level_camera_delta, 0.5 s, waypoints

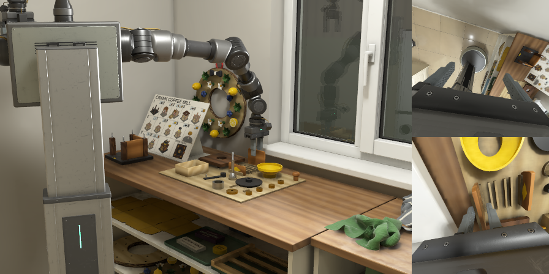R 217 586 2202, 0 100 0, -74 0 -67, 28. L -731 102 2084, 0 100 0, 72 0 69, 110. Base. Camera 666, 0 23 97, 100 1 0

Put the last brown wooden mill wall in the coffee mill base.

R500501501500500500472 L500500500 B500500500
